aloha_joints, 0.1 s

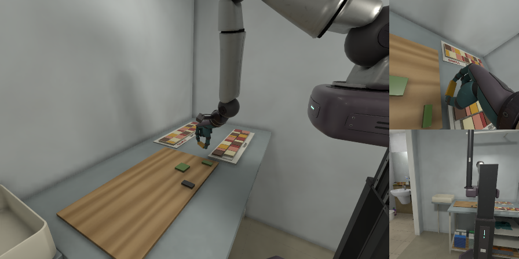R joints -5 66 -14 113 16 -37 16, 515 -104 882, 9 -6 -99, 87 -49 11, 27, tips 15 18 124, 15 74 125, 6 45 63, -10 43 56, -22 41 51. Torso joints 861. Base. Camera 211 548 1212, 44 -83 -35, -88 -47 2
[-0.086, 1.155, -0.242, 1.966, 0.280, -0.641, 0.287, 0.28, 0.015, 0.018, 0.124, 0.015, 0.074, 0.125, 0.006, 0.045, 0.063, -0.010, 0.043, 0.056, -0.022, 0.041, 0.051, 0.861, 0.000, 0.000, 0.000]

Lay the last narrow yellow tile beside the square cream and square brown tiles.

[0.085, 1.186, -0.236, 2.072, -0.078, -0.873, 0.297, 0.12, 0.016, 0.029, 0.123, 0.016, 0.062, 0.123, 0.006, 0.045, 0.062, -0.010, 0.043, 0.056, -0.021, 0.042, 0.051, 0.861, 0.000, 0.000, 0.000]
